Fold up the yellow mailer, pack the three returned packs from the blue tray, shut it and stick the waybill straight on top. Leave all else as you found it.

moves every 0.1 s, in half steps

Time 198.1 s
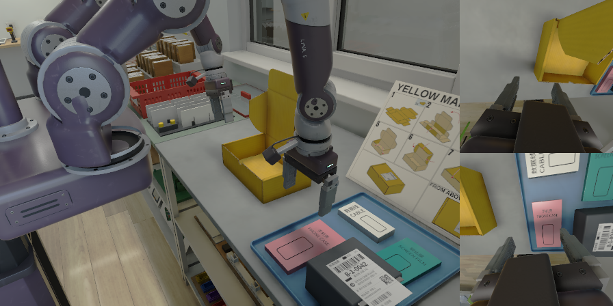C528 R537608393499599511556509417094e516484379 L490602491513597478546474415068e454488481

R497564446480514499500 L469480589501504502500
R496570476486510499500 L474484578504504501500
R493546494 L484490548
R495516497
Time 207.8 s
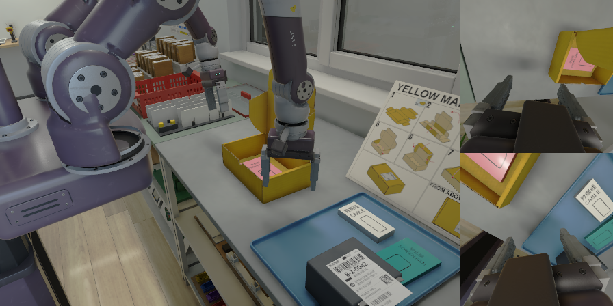C528 R532607404500600500597500474094e509485393 L486599507511597479544476414094e449489488

R581488442500536500500
R582488444499536498500
R582488444499536498500
R582488444498536500500
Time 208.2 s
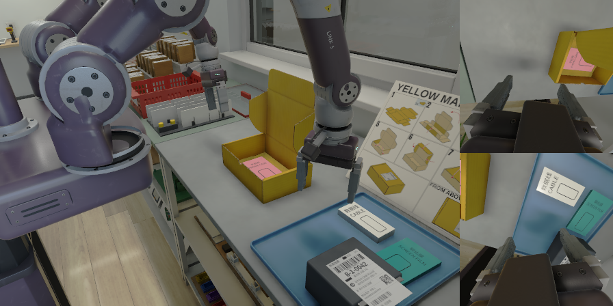C528 R550605392500600501586501449094e516487382 L486599507511597479544476414094e449489488

R582486444498538500500
R581486446499538498500
R582488444499538498500
R582490444499536498500
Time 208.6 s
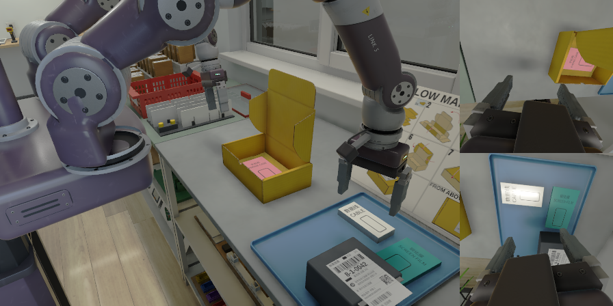C528 R567603381500600500569500427094e522492373 L486599507511597479544476414094e449489488

R580496444498536500500
R577508449500536498500
R557538461500532498500
R533566475499526498500
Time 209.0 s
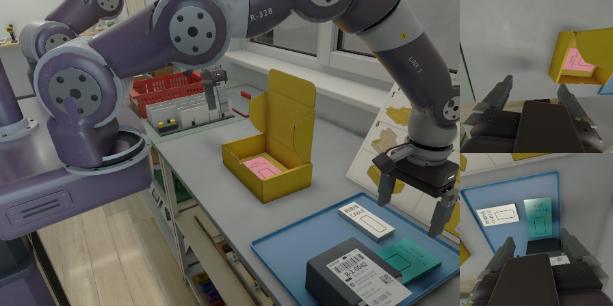C528 R581608371499600500549501413094e528503366 L486599507511597479544476414094e449489488

R515578489499516498500
R505570497
R498542500
hold
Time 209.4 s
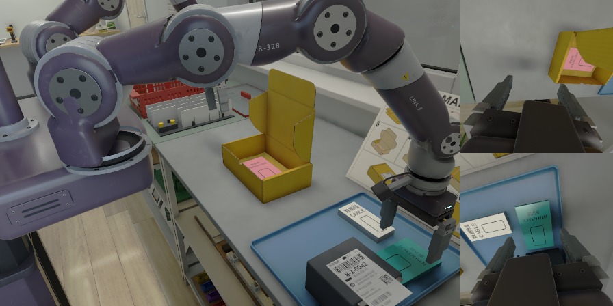C528 R582620370500600500545500410094e531516365 L486599507511597479544476414094e448489488

hold
hold
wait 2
R498498501
L498498500
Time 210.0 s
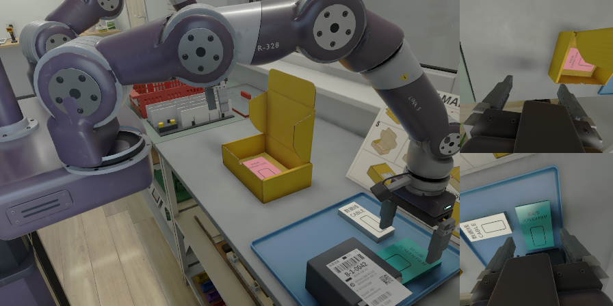C528 R582620370500600500545500411094e531516366 L486599507511597479544476414094e449489488

hold
hold
R499524498
R499552496
